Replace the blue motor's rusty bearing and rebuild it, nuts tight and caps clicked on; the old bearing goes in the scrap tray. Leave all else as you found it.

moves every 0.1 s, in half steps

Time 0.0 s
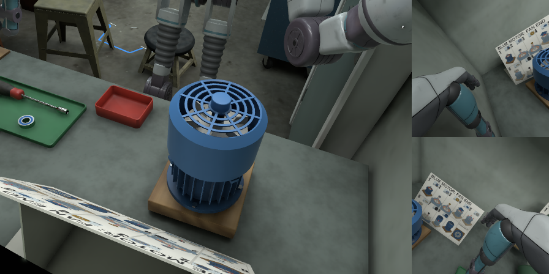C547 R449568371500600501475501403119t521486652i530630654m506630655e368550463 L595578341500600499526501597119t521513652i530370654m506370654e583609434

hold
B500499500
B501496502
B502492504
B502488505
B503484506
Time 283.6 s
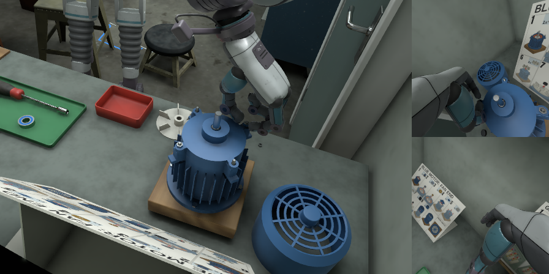C547 R408568360500600501496501400119t521486652i530630654m506630655e309550432 L535612362497600503418496557002t524458633i526425636m508445591e585554464

L502494503492614496500m500500502e561442592
L502502503490612497500
L502498499490604500500
L502498499491590504500
L503498500492572506500e522460544
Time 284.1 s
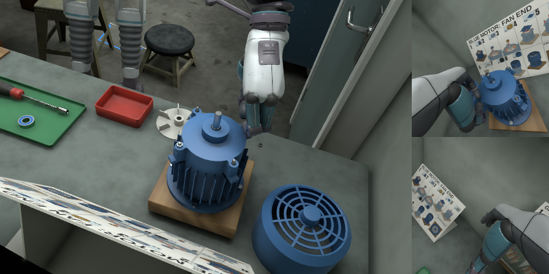C547 R408568360500600501496501400119t521486652i530630654m506630655e309550432 L535612362502600497497503600002t524458633i526425636m508445593e597541484

L503498500494562505500
L502500499495558504500
L502500499496556505500
L502502499496554505500
L502502499496552505500
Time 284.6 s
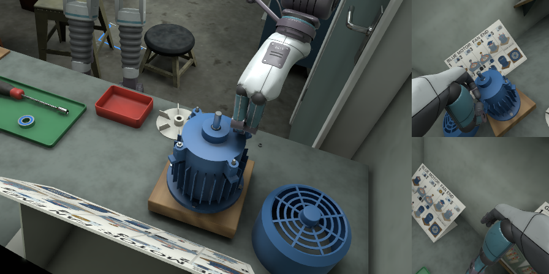C547 R408568360500600501496501400119t521486652i530630654m506630655e309550432 L535613362498600494548507587002t524458633i526425636m508445593e599537488

L500502497498550504500
L500504497500544503500
L498504497500534503500e493508483
hold
L497502500501506502500
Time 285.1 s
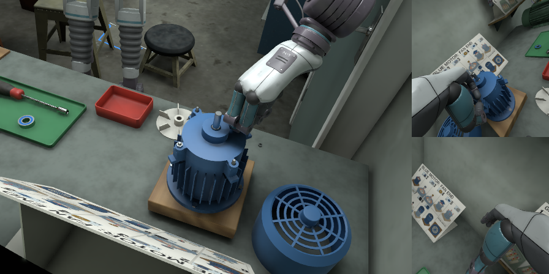C547 R408568360500600501496501400119t521486652i530630654m506630655e309550432 L536613361494600493571509570002t524458633i527426636m508445593e597539484

hold
hold
Lt500498500i500503500
Lt500496500i500505500
Lt500496500
Lt500496500i501505500
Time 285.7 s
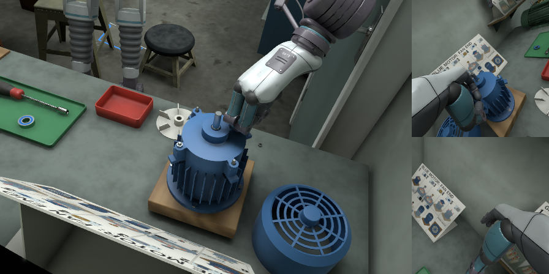C547 R408568360500600501496501400119t521486652i530630654m506630655e309550432 L535613361494600494571509569000t524456633i527430636m508445593e597539484

Lt500500499i500501499
Lt501497498i501504498m500500498
Lt501493496i501506496m500501496
Lt502492496i502507496
Lt502491496i502508496m500500496
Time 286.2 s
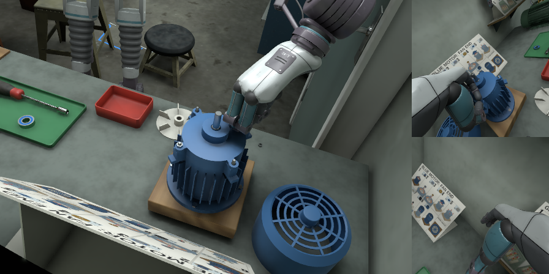C547 R408568360500600501496501400119t521486652i530630654m506630655e309550432 L535613361494600494572509569000t524456633i527431636m508446590e597539484

Lm500500496
L498500501502496499500i501508496m500500496
L500500503502492499500m500500496
L500502503500482497500
L501502502500464497500m500500496
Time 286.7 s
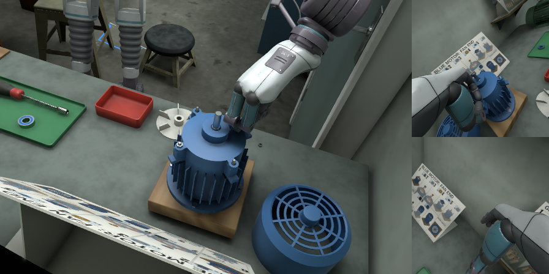C547 R408568360500600501496501400119t521486652i530630654m506630655e309550432 L535613361495600494566508575000t523455633i528431636m508446584e598538485

L501500502502452499500
L500502503502448499500m500500497
L500502503502448499500m500499498
L500500503503446498500
L500500503503442498500
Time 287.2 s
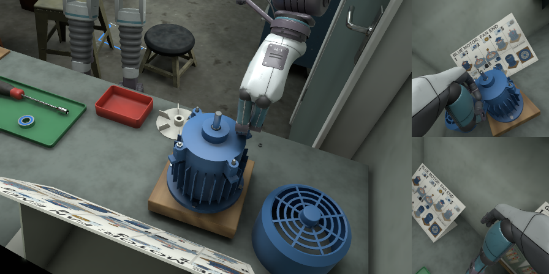C547 R408568360500600501496501400119t521486652i530630654m506630655e309550432 L536613362498600495525505597000t523455633i528430636m508445580e598537487

L500500503503442498500
L500500503504436499500
L498500501507420500500
L498502501507406500500
L498500501507394500500
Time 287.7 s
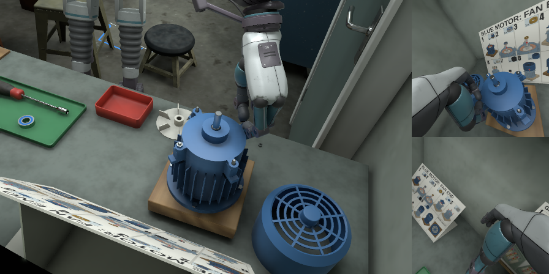C547 R408568360500600501496501400119t521486652i530630654m506630655e309550432 L536613362499600500458500591000t524455633i528430636m508445580e594544479

L497500502508388501500e447552410
L496500501507396503500
L496500501505412504500
L496500501504434502500
L496500501504454499500e469518461
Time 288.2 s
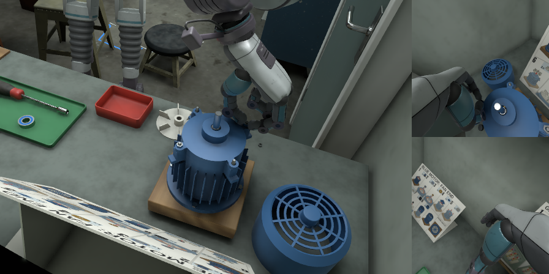C547 R408568360500600501496501400119t521486652i530630654m506630655e309550432 L536613362492600501404492526000t524455633i528430636m508445580e582556461

L496500501503474498500
hold
L496500501
hold
Lt501494497i501507496m500499499
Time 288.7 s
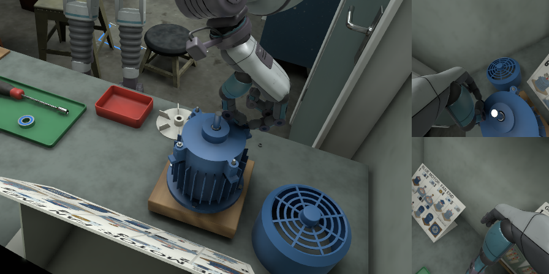C547 R408568360500600501496501400119t521486652i530630654m506630655e309550432 L536613362493600501401493515000t524455633i528430636m508445580e580557458

Lt500498499i500503499m500500499
Lt500501500i500499500m500501500
Lm500501501
Lt500502500i500499500
Lt500502500
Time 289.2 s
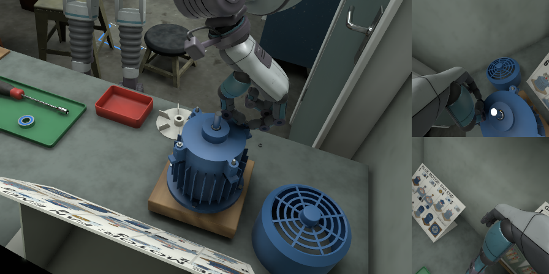C547 R408568360500600501496501400119t521486652i530630654m506630655e309550432 L535613362493600501401493515000t524455633i527428636m508445580e580557458

Lt500503500i500498499
hold
Li500498500
hold
Lm500500506
L500500500500506500500m500501508
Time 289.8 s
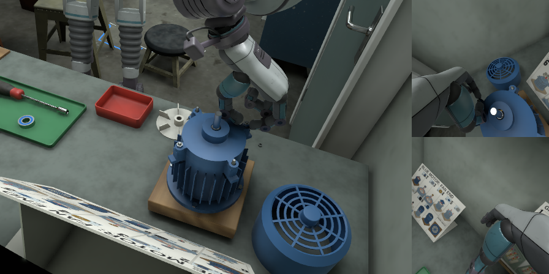C547 R408568360500600501496501400119t521486652i530630654m506630655e309550432 L535613362493600501401493515002t524458633i527425636m508445581e580557458

L500500500500516500500i499500499m500501509
L503496500499548498500m500500507
L503492500496582495500m500499505
L503492500494604495500e559448578
L501496502492614496500e560440590
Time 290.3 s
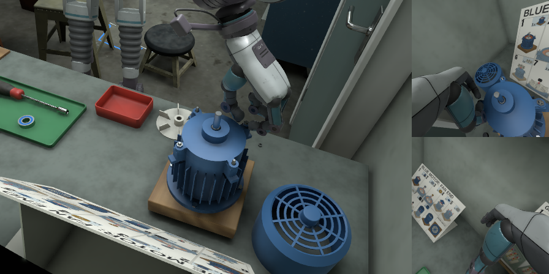C547 R408568360500600501496501400119t521486652i530630654m506630655e309550432 L535612362499600503424497565002t524458633i527425635m508446592e588550468

L501498502492610499500m500500501
L501498502491604501500
L503500500490590503500
L503500500491574504500
L502498499495562506500e514470529
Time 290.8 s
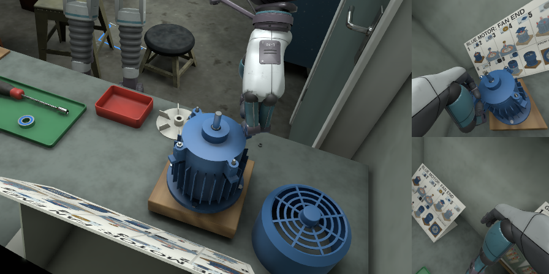C547 R408568360500600501496501400119t521486652i530630654m506630655e309550432 L535612362502600497503503600002t524458633i527425635m508446593e598539486

L502498499496558505500
L502500499495556504500
L500504500496554505500
L502502499496552505500
L502502496498550504500
